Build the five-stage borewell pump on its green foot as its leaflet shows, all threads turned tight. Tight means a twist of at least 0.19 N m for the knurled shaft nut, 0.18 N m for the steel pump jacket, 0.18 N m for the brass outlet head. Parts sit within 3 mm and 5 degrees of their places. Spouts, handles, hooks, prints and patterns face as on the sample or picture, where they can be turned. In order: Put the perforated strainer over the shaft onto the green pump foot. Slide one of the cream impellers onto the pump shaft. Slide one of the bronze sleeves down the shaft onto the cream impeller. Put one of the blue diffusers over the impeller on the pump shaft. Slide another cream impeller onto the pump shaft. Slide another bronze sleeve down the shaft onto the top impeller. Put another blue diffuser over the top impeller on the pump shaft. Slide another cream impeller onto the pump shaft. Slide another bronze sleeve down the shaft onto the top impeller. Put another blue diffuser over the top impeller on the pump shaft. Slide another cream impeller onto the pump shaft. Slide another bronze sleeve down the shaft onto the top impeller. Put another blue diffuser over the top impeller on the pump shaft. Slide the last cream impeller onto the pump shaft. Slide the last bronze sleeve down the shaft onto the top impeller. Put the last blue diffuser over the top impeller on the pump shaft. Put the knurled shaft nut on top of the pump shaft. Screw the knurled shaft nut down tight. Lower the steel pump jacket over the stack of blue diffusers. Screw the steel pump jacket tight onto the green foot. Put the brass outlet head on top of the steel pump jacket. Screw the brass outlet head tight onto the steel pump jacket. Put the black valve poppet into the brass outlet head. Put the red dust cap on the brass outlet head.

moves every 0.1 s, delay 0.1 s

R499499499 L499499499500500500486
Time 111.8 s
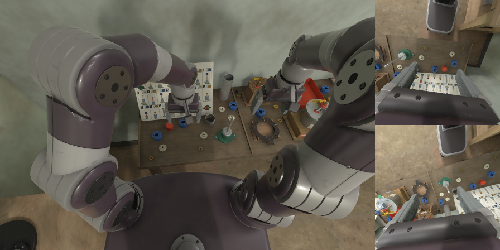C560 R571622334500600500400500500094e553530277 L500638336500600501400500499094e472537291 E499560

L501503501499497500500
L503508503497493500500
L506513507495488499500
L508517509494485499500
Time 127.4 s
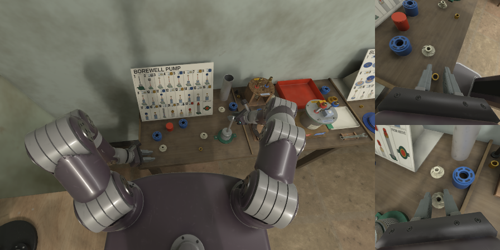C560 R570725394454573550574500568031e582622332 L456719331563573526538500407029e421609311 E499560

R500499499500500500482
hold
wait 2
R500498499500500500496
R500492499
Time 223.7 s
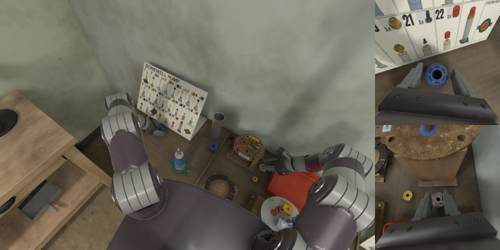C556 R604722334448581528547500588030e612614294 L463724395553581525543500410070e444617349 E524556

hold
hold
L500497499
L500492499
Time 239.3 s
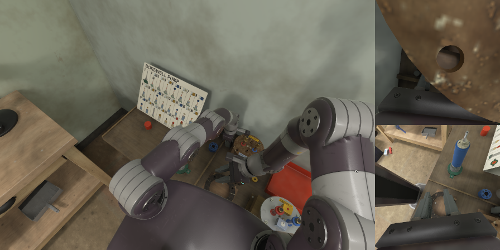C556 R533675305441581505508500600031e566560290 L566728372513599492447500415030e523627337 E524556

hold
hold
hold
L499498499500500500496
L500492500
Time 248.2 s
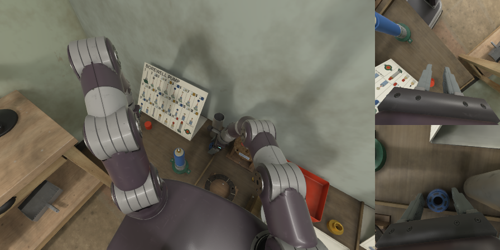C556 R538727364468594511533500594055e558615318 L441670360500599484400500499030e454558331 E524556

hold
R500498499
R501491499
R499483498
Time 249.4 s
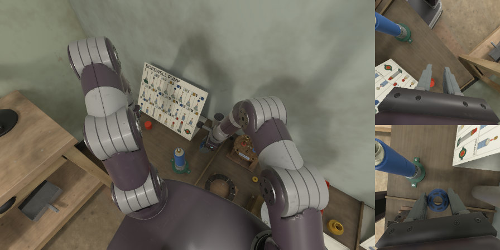C556 R522696349468594512533500594051e547582311 L441670360500599484400500499030e454558331 E524556

R470459471
R471459471500499500500
R473462472
R475465475
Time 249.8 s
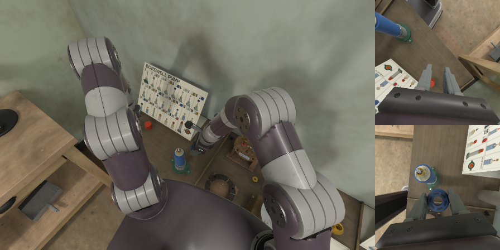C556 R509679337468594512533499594051e540565300 L441670360500599484400500499030e454558331 E524556

R481474481
R488483487
R495492494
R499497498
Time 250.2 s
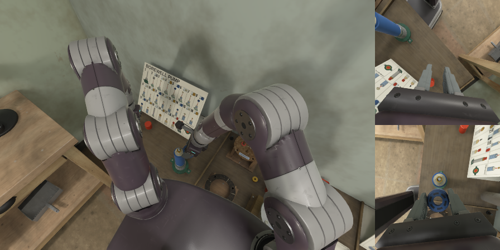C556 R502669331468594512533499595051e536555292 L441670361500599484400500499030e455558332 E524556

R500499498
hold
hold
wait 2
R501500498
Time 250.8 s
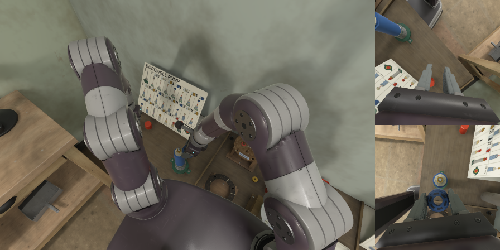C556 R502669330468594511532500595051e536555291 L441670360500599484400500499030e454558331 E524556

hold
hold
hold
R495499502
R490500506
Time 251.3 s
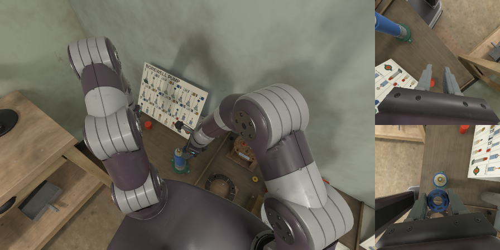C556 R502669330468594511532500595051e536555291 L441670360500599484400500499030e454558331 E524556

R483500510500499500500
R479501513
R481503512
R486505508
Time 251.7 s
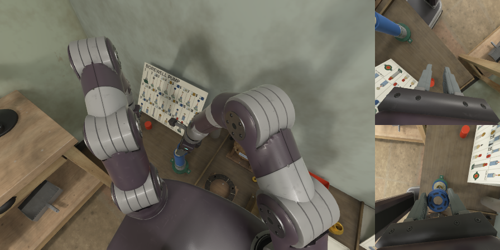C556 R495670335468594510531500595051e532558294 L441670361500599484400500499030e454558331 E524556

R493508503
R499512499
R500513499
R500513499
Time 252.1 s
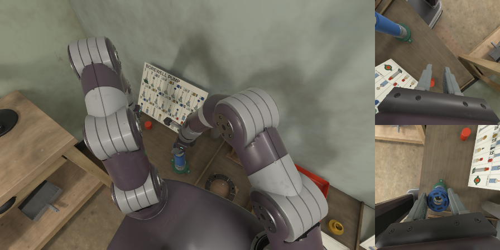C556 R491674337468594511531500595051e529562296 L441670360500599484400500499030e455558331 E524556

R501515498
R501516499
R501514499
R500509499
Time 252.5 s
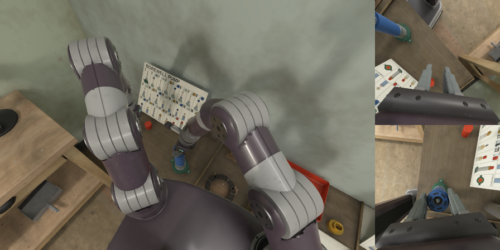C556 R491681337468594511532500595051e528567299 L441670360500599484400500499030e455558331 E524556

R501504498
hold
hold
R500503498500500500519
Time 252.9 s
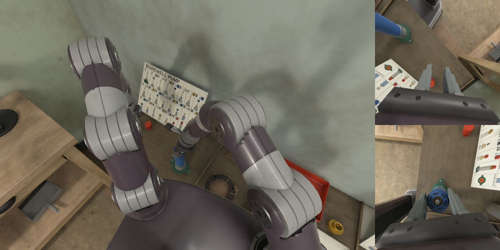C556 R491683338468594511532500595051e527569300 L441670361500599484400500499030e454558332 E524556

hold
R500501499
hold
R501497498
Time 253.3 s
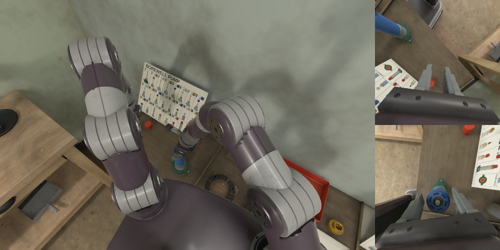C556 R491684337468594511532500595070e527569299 L441670360500599484400500499030e454558331 E524556

R501492498
R501484498
R506474497
R513470494
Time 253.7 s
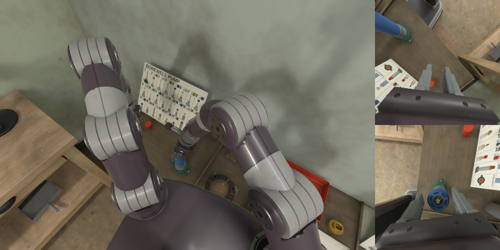C556 R491680337468594511532500595070e528567298 L441670360500599484400500499030e454558331 E524556

R529480487
R544494481
R550501479
R551503478499500500474
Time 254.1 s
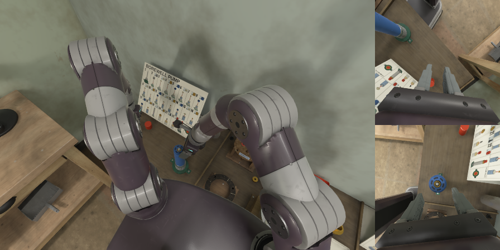C556 R503672333467594511532500595070e536558294 L441670360500599484400500499030e455558331 E524556

R551503477
R551504477
R552504476500501499500e531497494
R552504477e532497496
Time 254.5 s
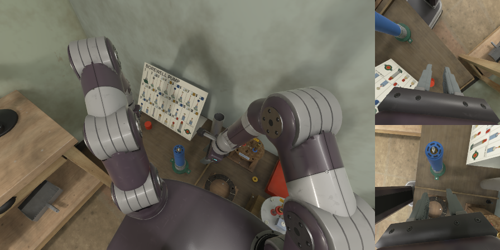C556 R524673324467594511532500595044e549555290 L441670360500599484400500499030e454558331 E524556

R552504477e533497495
R552504478e534500492 Le500501501
R552504478
R552505478
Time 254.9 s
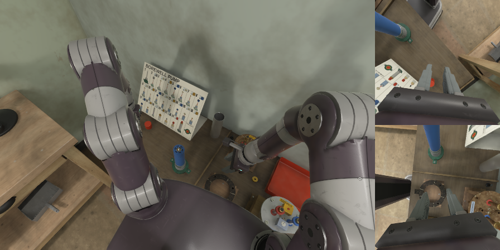C556 R546674315467594511533500595044e563554287 L441670360500599484400500499030e454557331 E524556

R550511481
R548520486
R543531493
R536539501
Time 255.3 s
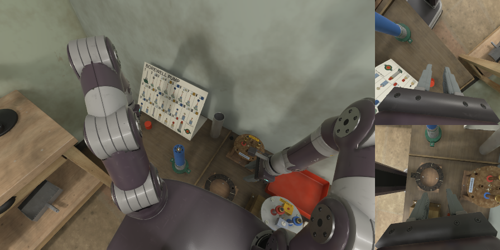C556 R567679308467594511533500595044e580558285 L441670361500599484400500499030e454557332 E524556

R529545507500501499500
R522548511
R519549513
R519548513
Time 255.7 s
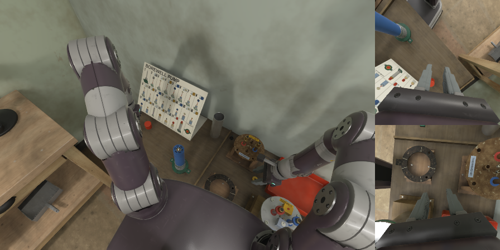C556 R579698310466594511533501594044e592576292 L441670361500599484400500499030e454557332 E524556

R518546513
R516542512
R512531509
R508519505
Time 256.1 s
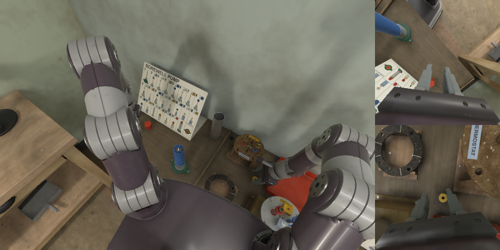C556 R586717316467594511533501594044e598595297 L441670360500599484400500499030e454557331 E524556

R504509502
hold
R501500500500500499500
hold
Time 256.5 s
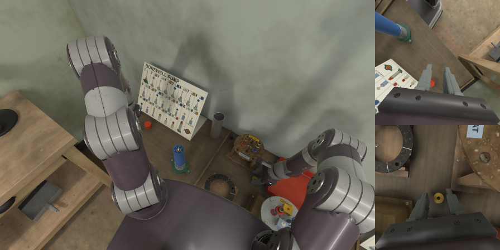C556 R588723318467594511533500594044e599601298 L441670360500599484400500499030e454557331 E524556

hold
R500504498
R500509497
R500512498
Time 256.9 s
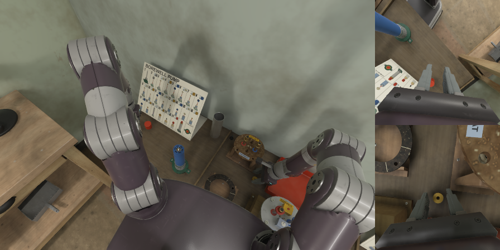C556 R589723318468594511533500594044e599601298 L441670360500599484400500499030e454557331 E524556

R501511499
R501506499
R500501499
hold
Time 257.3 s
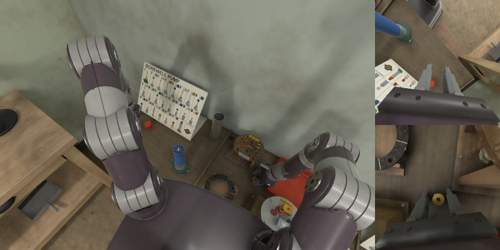C556 R589728317468594511533501594044e600606298 L441670360500599484400500499030e454557331 E524556

R500499499500500500479
hold
hold
hold
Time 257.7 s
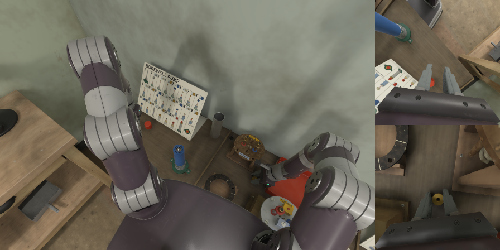C556 R589728317468594511533501594026e600606299 L441670360500599484400500499030e454557331 E524556

R500498499
R500492499
R500484499
R498471497
R496459494
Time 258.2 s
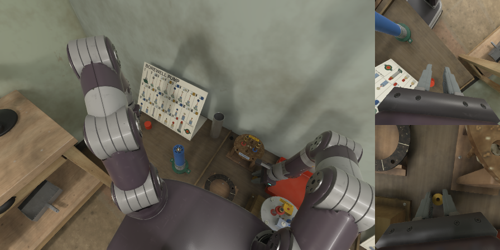C556 R589725317468594511533500594027e599602298 L441670360500599484400500499030e454557331 E524556

R492452491500499500500
R488450490500498501500
R476455493500498501500
R464464496499498501500
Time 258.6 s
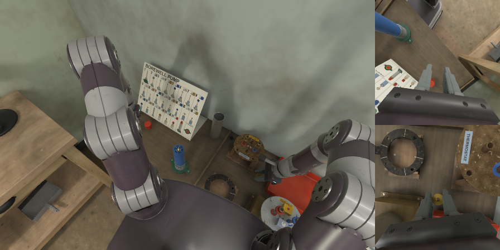C556 R586705315468594511532499595027e596583294 L441670360500599484400500499030e454557331 E524556

R453478501499498501500
R448490505500498501500
R446497506500498501500
R445498507
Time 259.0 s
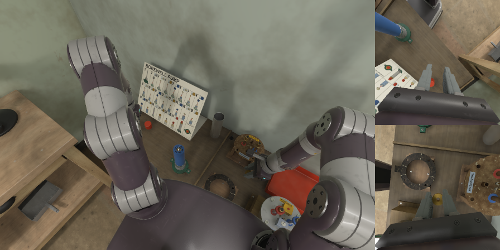C556 R568695315468594510530500595027e581573295 L441670361500599484400500499030e454557332 E524556

R446495508501499501500
R447491508501498501500
R448486508
R449481510
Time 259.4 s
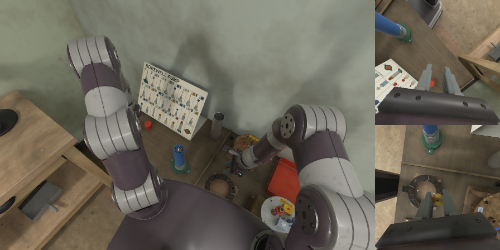C556 R545694319468594509527500596027e563572297 L441670360500599484400500499030e454557331 E524556

R451477511500499501500
R453474511
R454472511500499501500
R454471511
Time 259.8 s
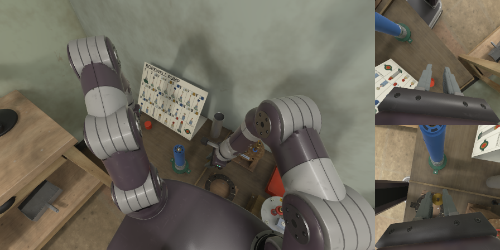C556 R524685324468594509526500596027e548564296 L441670360500599484400500499030e454557331 E524556

R457473510500499501500
R462476509
R472481507
R483487504
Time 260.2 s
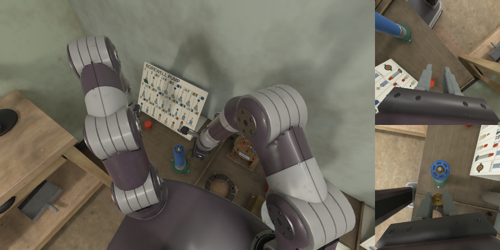C556 R506673329468594508525500597027e537558294 L441670360500599484400500499030e454557331 E524556

R492493501
hold
hold
hold
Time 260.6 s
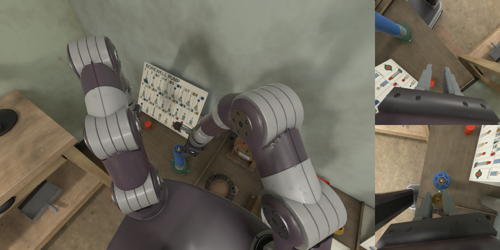C556 R501670330467594509525500597027e535556293 L441670360500599484400500499030e454557331 E524556

R496500502
R490500506
R484500510
R480501512
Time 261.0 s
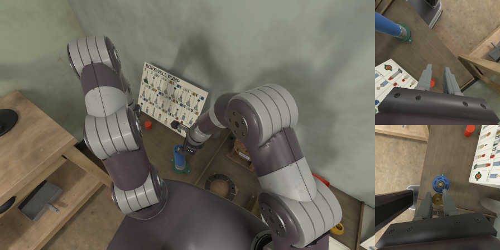C556 R498671333467594508525500597027e534557294 L441670360500599484400500499030e454557331 E524556

R484503510
R490504506
R496506502
R499508500
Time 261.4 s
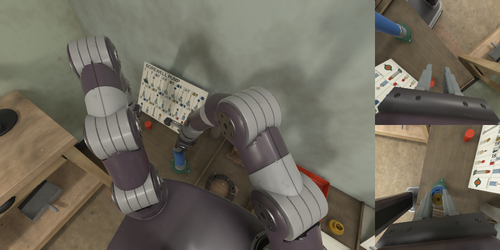C556 R492673337467594508525500597027e530561296 L441670360500599484400500499030e455557331 E524556

R501508499
R501507498
R501504498
hold
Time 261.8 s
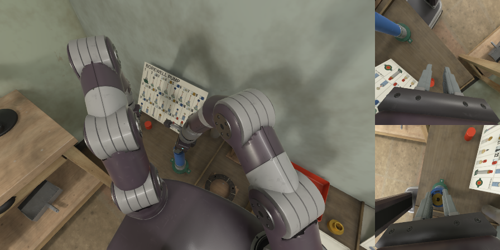C556 R492676337467594509525500597027e529564297 L441670360500599484400500499030e455557331 E524556

hold
R501502499500500500516
hold
hold
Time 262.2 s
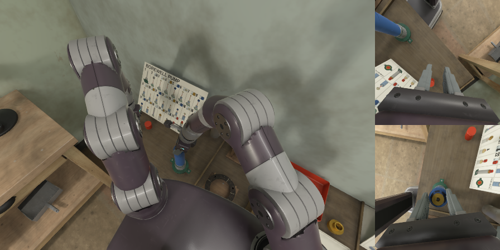C556 R492676337467594508525500597043e529564298 L441670360500599484400500499030e454557332 E524556

hold
R501498497499498497500
R501498497498495492500
R503500497498493487500
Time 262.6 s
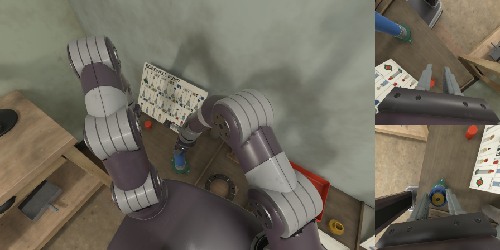C556 R492676337470595506523501597043e528564298 L441670360500599484400500499030e454557331 E524556

R504500498497492484500
R504500498498492483500
R504501498499492484500
R504501498500487488496
